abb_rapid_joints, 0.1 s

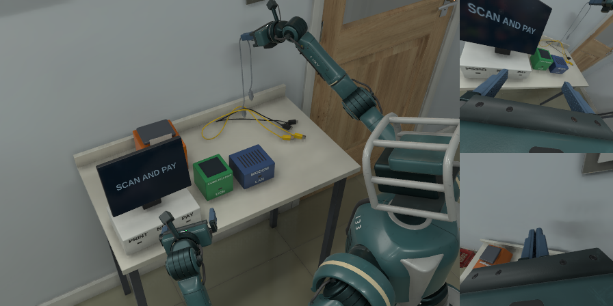R joints 103 22 -44 40 -136 66 11, 757 -313 385, 91 -1 -42, -3 -100 -3, 3. L joints 35 53 9 111 -83 81 -2, 475 289 221, 58 -70 -41, -67 -70 25, 110. Torso joints 255. Base. Camera -106 821 1182, 47 -56 -68, -78 -63 -2
T_ROB_R: MoveAbsJ [102.8,22.1,-44.2,39.8,-136.1,65.8,10.6], vmax, fine, tool0;
T_ROB_R: g_MoveTo 2.7;
T_ROB_L: MoveAbsJ [35.0,53.3,8.6,110.8,-83.2,81.4,-2.1], vmax, fine, tool0;
T_ROB_L: g_MoveTo 110.0;
Set_torso [255.0];
Set_base [0.0,0.0,0.0];

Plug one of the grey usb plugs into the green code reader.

T_ROB_R: MoveAbsJ [103.0,22.2,-44.2,39.8,-136.1,65.5,10.7], vmax, fine, tool0;
T_ROB_R: g_MoveTo 0.0;
Set_base [-0.2,-0.2,0.0];
